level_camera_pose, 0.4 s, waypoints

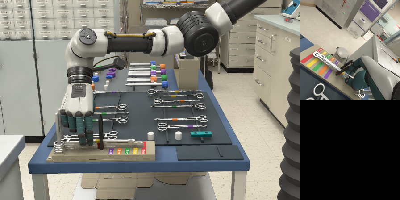R -162 382 878, 1 100 0, 5 0 -100, 8, tips 15 35 125, 24 58 125, 7 59 126, -10 43 56, -22 42 51. Base. Camera 426, 0 31 95, 100 1 0
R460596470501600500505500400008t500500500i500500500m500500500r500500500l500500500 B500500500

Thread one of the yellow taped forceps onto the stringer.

R460595469501600500505500400015t500495500i500504500m500504500
